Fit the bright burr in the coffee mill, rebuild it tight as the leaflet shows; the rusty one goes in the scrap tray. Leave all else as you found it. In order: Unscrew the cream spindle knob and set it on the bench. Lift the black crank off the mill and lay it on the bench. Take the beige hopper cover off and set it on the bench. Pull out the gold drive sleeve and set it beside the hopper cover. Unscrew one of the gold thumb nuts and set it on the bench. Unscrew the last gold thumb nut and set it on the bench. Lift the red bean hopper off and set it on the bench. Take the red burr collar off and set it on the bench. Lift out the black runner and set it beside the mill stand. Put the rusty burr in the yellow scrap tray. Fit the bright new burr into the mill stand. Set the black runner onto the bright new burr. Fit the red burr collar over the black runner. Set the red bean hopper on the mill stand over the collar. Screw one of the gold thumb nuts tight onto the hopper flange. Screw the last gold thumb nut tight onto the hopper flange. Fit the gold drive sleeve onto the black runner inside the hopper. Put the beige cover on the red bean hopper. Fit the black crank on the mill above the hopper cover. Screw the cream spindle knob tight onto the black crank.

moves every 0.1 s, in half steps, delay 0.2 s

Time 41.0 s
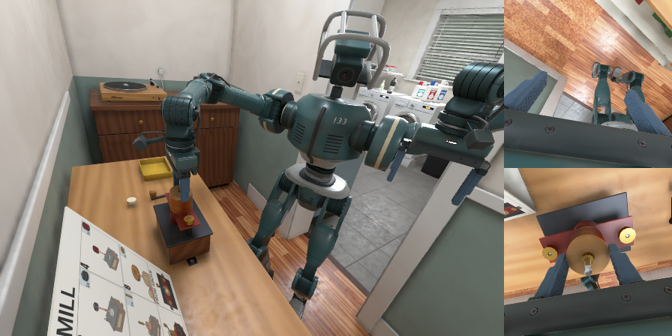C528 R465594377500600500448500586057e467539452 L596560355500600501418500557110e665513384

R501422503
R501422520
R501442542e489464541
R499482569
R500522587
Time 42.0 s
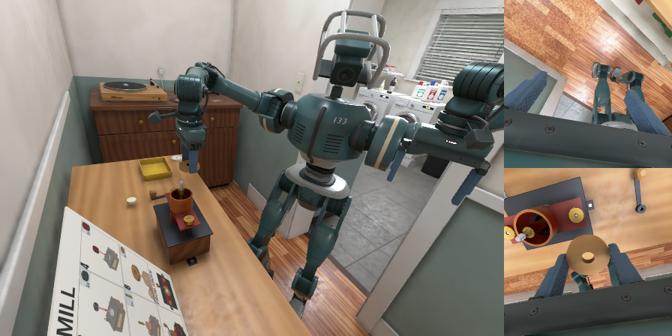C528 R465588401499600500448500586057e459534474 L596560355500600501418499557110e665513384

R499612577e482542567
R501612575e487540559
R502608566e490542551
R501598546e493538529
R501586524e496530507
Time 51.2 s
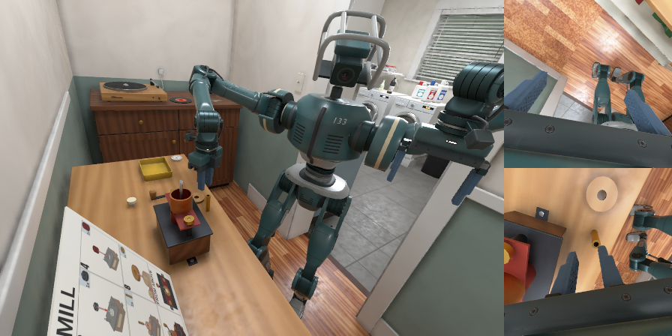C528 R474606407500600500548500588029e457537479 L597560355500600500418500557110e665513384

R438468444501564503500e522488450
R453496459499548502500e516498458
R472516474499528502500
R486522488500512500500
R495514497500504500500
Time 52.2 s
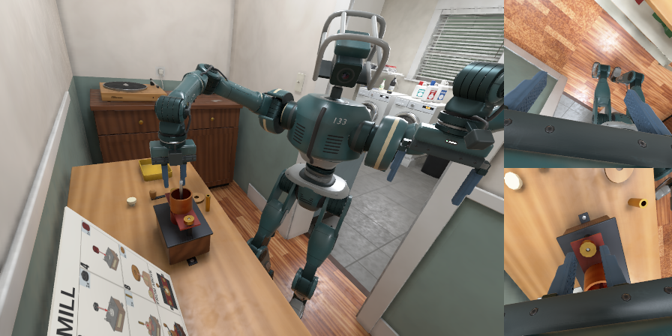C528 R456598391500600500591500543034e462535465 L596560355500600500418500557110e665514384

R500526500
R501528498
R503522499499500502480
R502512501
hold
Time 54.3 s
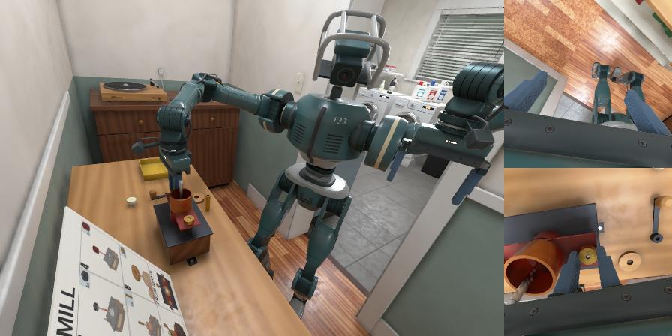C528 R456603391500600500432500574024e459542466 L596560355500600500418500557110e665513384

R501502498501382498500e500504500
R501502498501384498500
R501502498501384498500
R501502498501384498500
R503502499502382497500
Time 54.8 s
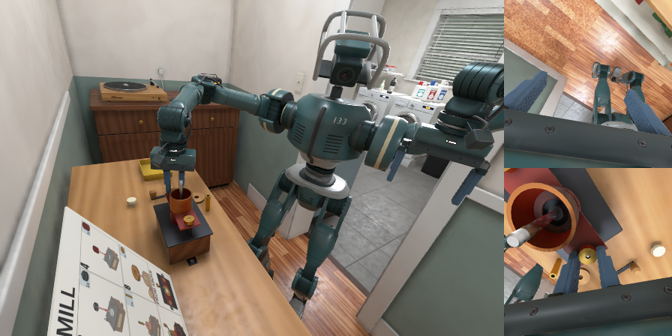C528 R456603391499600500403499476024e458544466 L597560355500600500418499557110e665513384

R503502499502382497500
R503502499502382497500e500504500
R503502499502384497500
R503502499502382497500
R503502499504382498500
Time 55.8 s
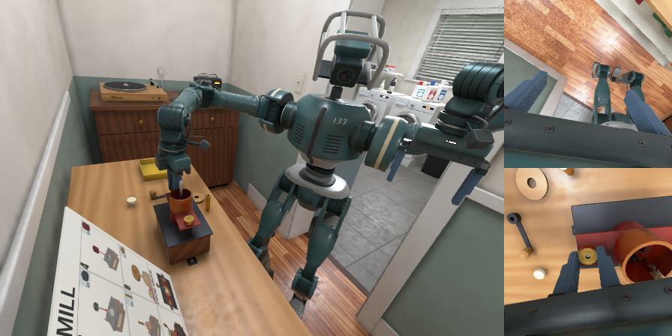C528 R456603391500600499571500430024e457549467 L596560355500600500418500557110e665513384

R502502501503480499500
hold
hold
R502502501500550500510
R502502501500600500500
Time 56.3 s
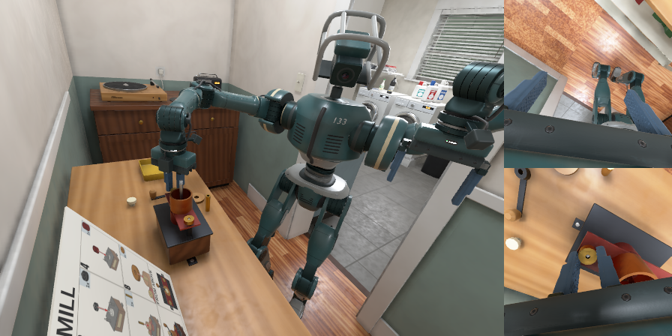C528 R456603391500600500595500469024e458549466 L596560355500600500418500557110e665513384

R502502501499622502500
R500500500499624502500
R500498500499624502500
R498498499499622502500e503488499
R500500500499622502500
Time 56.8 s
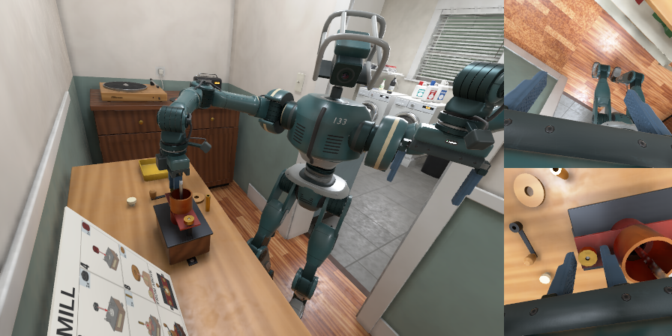C528 R457604391500600500545500411034e458548466 L597560355500600501418500557110e665513384

R500500500499624502500
R500500500500624500500
R498498499500622500500e503490499
R500500500499622502500
R500500500499622502500
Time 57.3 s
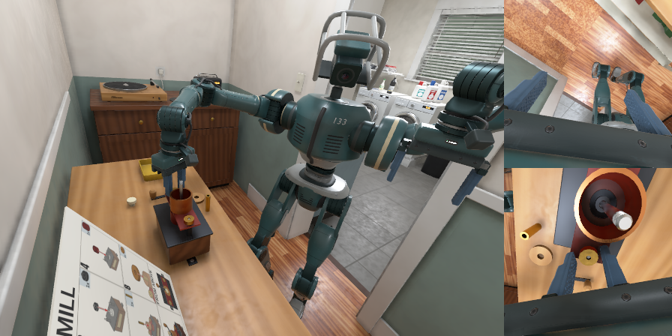C528 R456604391500600500440500420034e458546466 L596560355500600501418500557110e665514384

R500500500499622502500
R500500500499624502500e503488499
R502500501499622502500
R500500500499624502500
R500500500499622502500
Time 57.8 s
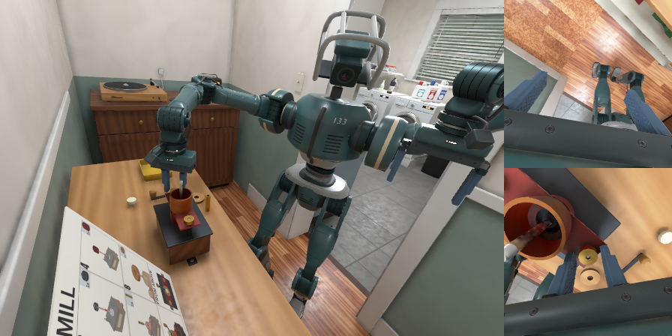C528 R456604391500600500402500518034e459544466 L596560355500600500418500557110e665513384

R500500500500622500500e505486496
R500498500500622500500
R500498500499622502500
R500500500499622502500
R500500500499622502500
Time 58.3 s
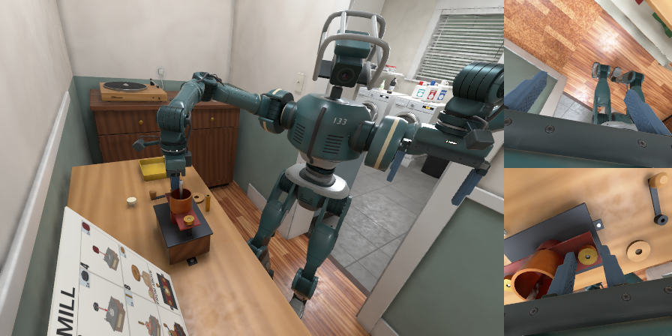C528 R456603391500600500473500596034e460541466 L596560355500600501418499557110e665514384

R498500499500622500500e507484497
R500500500500606500479
R500500500500522500500
R502502501500432500500
R500502500501386498500
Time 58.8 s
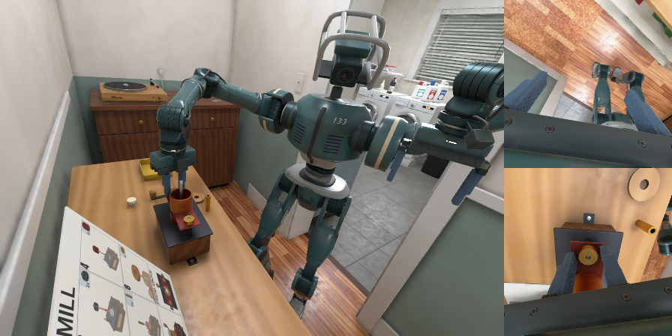C528 R456603391500600500572500570032e461538465 L596560355500600500418500557110e665513384

R500502500501378498500
R500502500501378498500
R500502500501376498500
R500502500501378498500e498506499
R500502500501376498500
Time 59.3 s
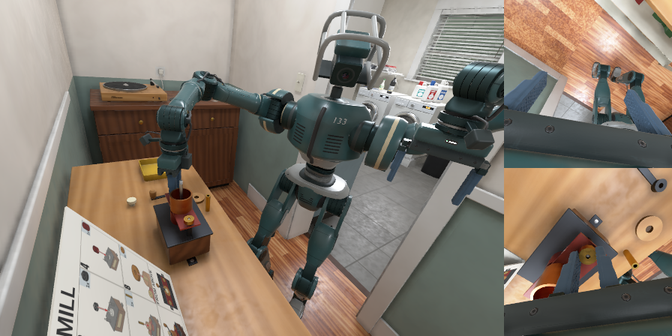C528 R456603391500600500493500600023e460541466 L597560355500600500418500557110e665513384

R500502500501378498500
R500502500501378498500
R500502500501380498500
R501502498501376498500
R501502498501378498500
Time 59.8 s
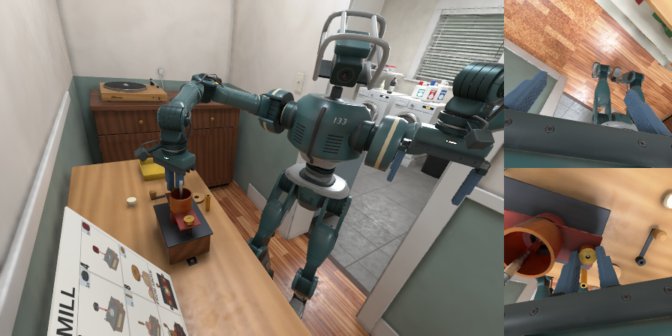C528 R456603391500600500408500538023e459543466 L596560355500600500418500557110e665513384

R501502498501378498500e499506497
R501502498501378498500
R503502499501376498500
R503502499502376497500
R503502499504376498500e501504498
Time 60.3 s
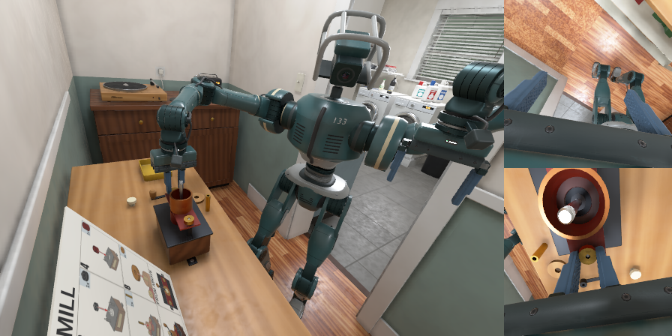C528 R456603391499600499425499434023e458546467 L597560355500600500418499557110e665513384

R503502499504378498500
R503502499502378497500
R503502499502376497500
R503502499501376498500
R502502501501378498500
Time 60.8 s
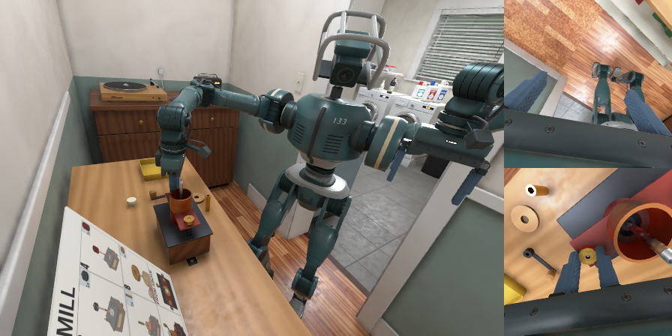C528 R456603391499600499525500403023e458548467 L596560355500600500418500557110e665513384

R502502501503386499500e501498498
R502502501503426499500
hold
hold
hold
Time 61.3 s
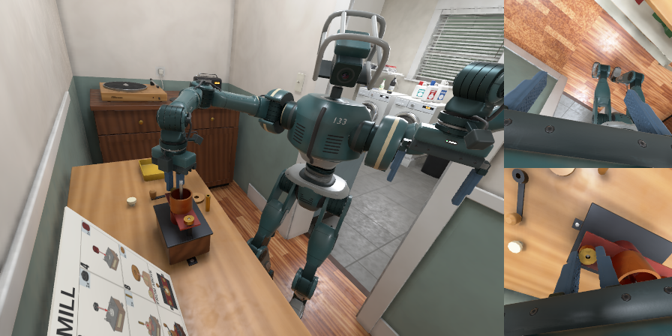C528 R456603391499600499594500467023e458548467 L597560355500600500418500557110e665513384

R502502501501550498511
R502502501500600500500
R502502501502622501500
R500498500499622502500
R498498499499622502500
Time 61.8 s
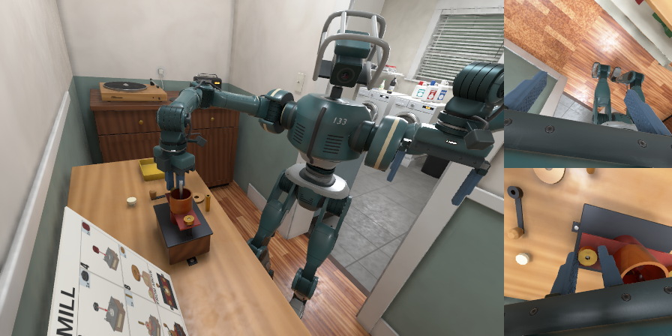C528 R456603391500600500579500439033e458549467 L596560355500600500418500557110e665513384

R498500499499624502500e503488499
R500500500500622500500
R500498500499622502500
R500500500499622502500
R500500500499624502500
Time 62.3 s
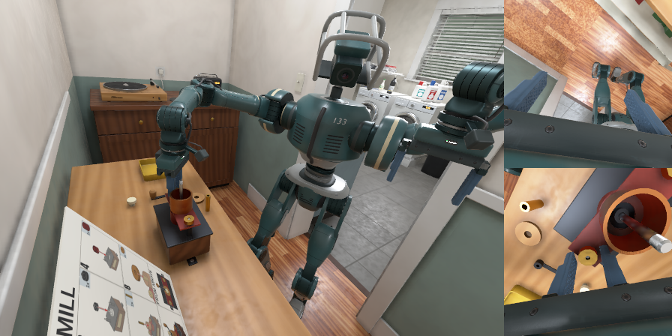C528 R456603391500600500480500402034e458547466 L596560355500600501418500557110e665514384

R500500500499624502500e503488499
R500500500499622502500
R500500500499622502500
R500500500499622502500
R500498500499622502500
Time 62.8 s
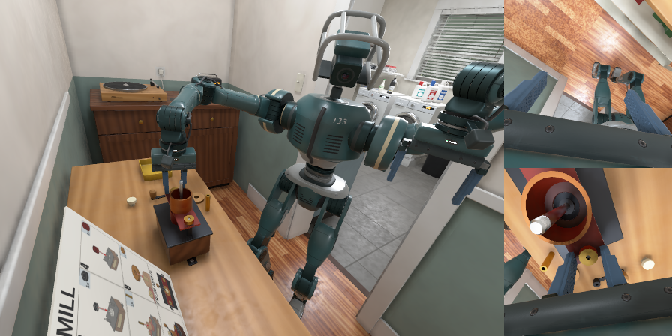C528 R456603391499600500403500475034e459545466 L596560355500600500418500557110e665513384

R500500500499620502500e504486498
R500500500499622502500
R500500500499622502500
R500500500500622500500
R500500500500622500500
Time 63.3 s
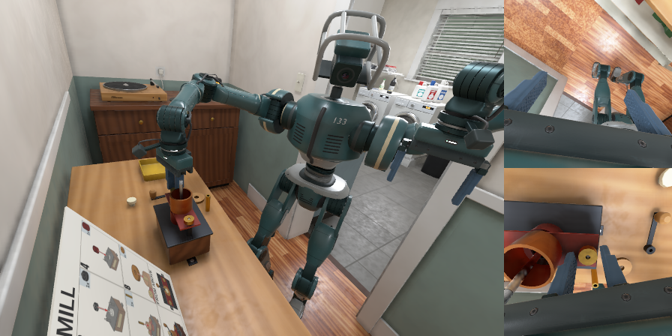C528 R456603391499600500434500575034e459542466 L596560355500600500418500557110e665513384

R500500500499622502500e506484499
R500500500499622502500
R500498500499624502500
R500500500499606502480
R500500500500522500500
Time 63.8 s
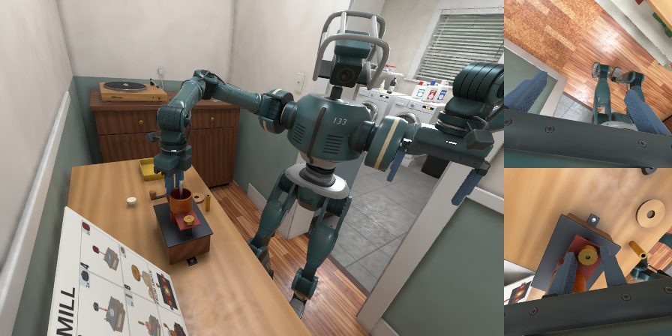C528 R456603391500600500538500592034e460539466 L597560355500600501418499557110e665514384

R500500500501434498500
R500500500501388498500
R500500500501378498500
R500500500501378498500e497506501
R500500500501378498500
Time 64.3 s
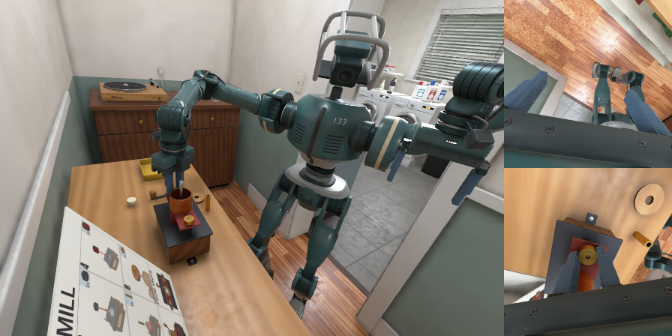C528 R456603391500600500537500593025e460540466 L596560355500600500418500557110e665514384

R500500500501378498500
R500500500501378498500
R500500500501378498500
R500500500501378498500
R500500500501376498500e500504500
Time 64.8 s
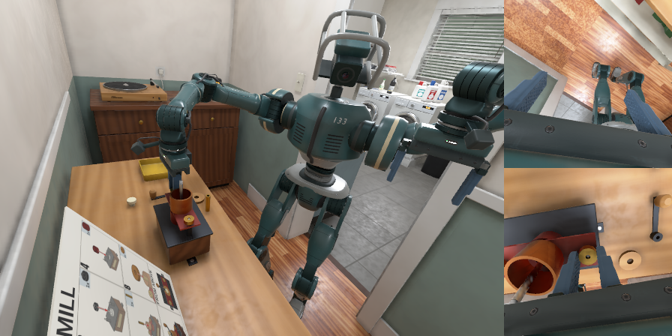C528 R456603391500600500433500574025e459543466 L596560355500600500418500557110e665513384

R500500500501378498500
R502500501501376498500
R502500501501378498500
R503502499501380498500
R503502499502378497500
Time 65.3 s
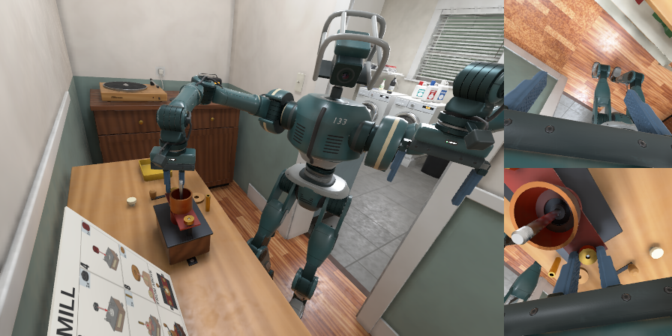C528 R456603391499600500404499472025e458545466 L596560355500600501418499557110e665514384

R502502501502378497500e499504497
R502502501502376497500
R502502501502378497500
R502502501504378498500
R502502501504378498500
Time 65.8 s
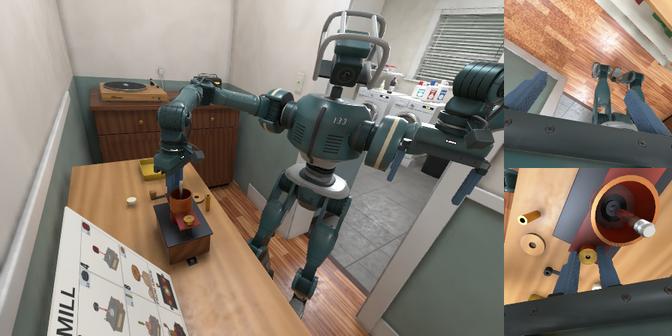C528 R456603391499600499482499402025e458547467 L596560355500600500418500557110e665513384

R502502501503376499500
R502502501503378499500e501500498
R502502501503388499500
R502502501503428499500
R502502501503472499500
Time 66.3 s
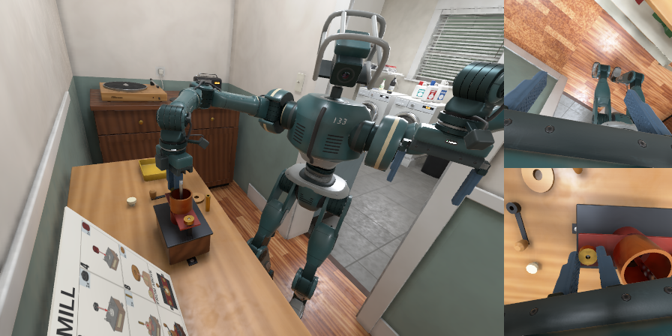C528 R456603391500600499580500440025e457549467 L596560355500600501418500557110e665513384

hold
hold
R502502501500550500510
R502502501502598501509
R500500500501622503500
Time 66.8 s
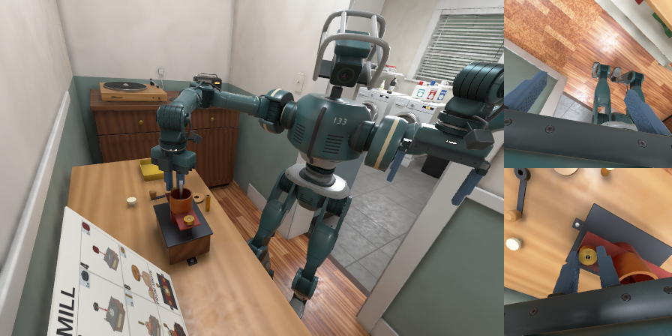C528 R456603391500600500595500469025e458549466 L596560355500600501418500557110e665513384

R499498497499622502500
R498498499499622502500e502488504
R499500502499624502500
R500500500499622502500
R500500500499620502500
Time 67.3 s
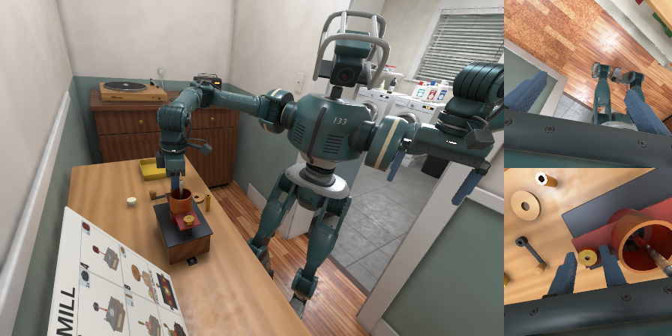C528 R456603391500600500525500403034e458548466 L596560355500600500418500557110e665513384

R500500500499622502500
R500500500499622502500e503488499
R500500500499624502500
R500498500499622502500
R500500500499622502500
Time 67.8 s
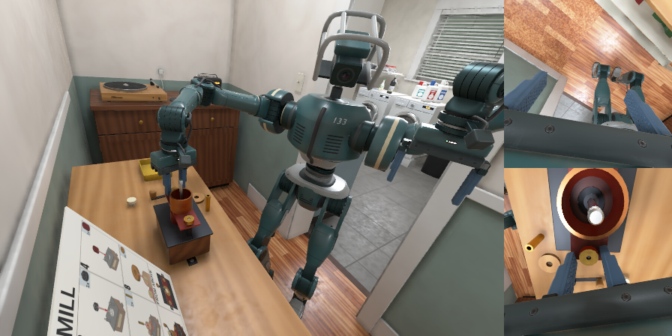C528 R456603391499600500424500435034e458546466 L596560355500600500418500557110e665513384

R500500500499622502500
R500500500499622502500e503488499
R500500500499622502500
R500500500499624502500
R500500500499622502500
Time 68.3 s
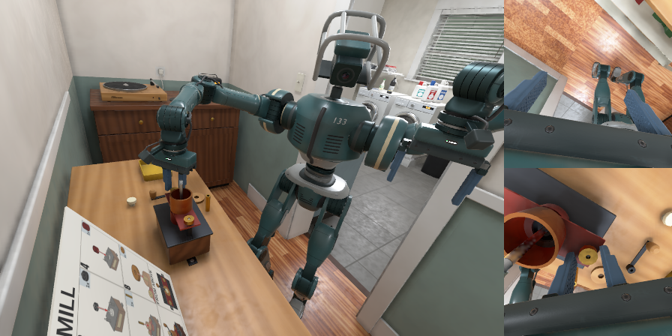C528 R456603391499600500408499539034e459544466 L596560355500600500418500557110e665513384

R500500500499622502500e504486501
R500500500499622502500
R500500500499624502500
R500498500497624501500
R500498500498622499500e506484499
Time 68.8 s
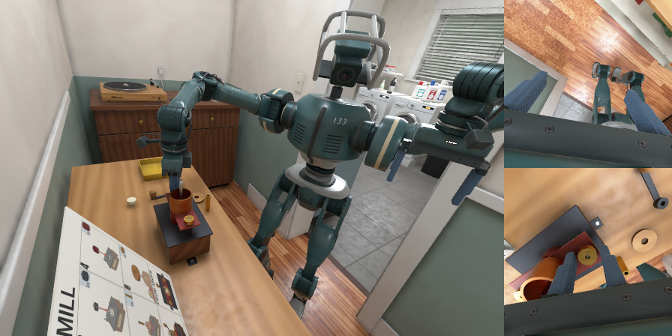C528 R456603391499600500494500600034e460541466 L597560355500600501418499557110e665513384

R500500500500604500480
R499500497500524500500
R500500500500434500500
R499500502501388498500
R499500502501378498500
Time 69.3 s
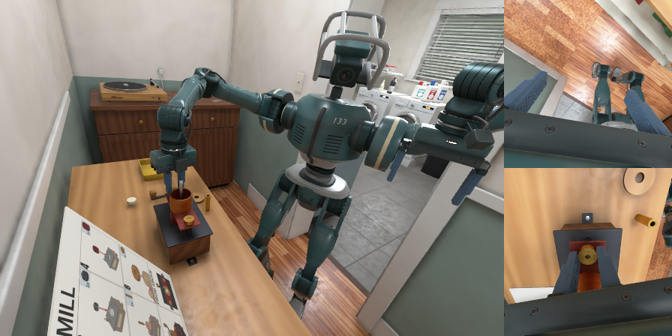C528 R456603391500600500570500571024e461538465 L597560355500600501418499557110e665514384

R500500500501376498500
R500500500501376498500
R500500500501376498500e498506499
R500500500501378498500
R500502500501378498500
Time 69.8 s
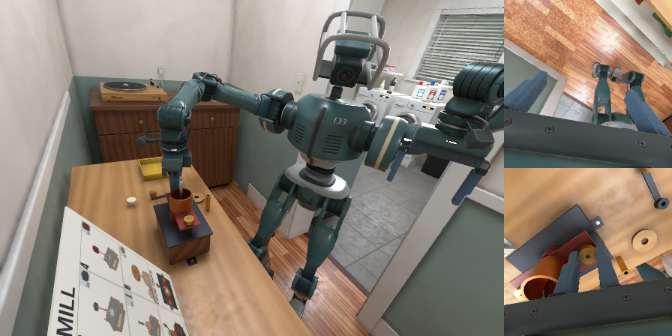C528 R456603391500600500471500596023e459542466 L596560355500600500418500557110e665513384

R500502500501378498500
R501502498501376498500
R501502498501376498500
R501502498501376498500e500504500
R501502498501378498500
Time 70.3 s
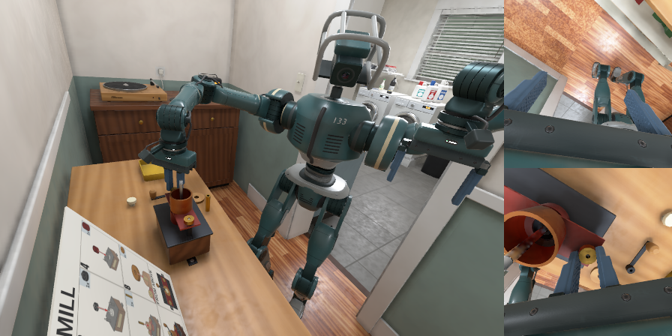C528 R456603391500600500401500517023e458544466 L596560355500600500418500557110e665513384

R501502498501376498500
R503502499501376498500
R503502499502378497500
R503502499502378497500
R503502499502378497500e501502496
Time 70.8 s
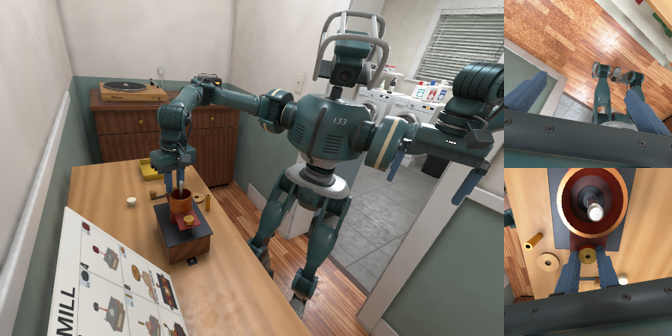C528 R456603391499600500441499419023e458546467 L596560355500600501418500557110e665514384

R503502499502378497500
R504502501502378497500
R504502501504376498500
R504502501503376499500
R503502502503384499500
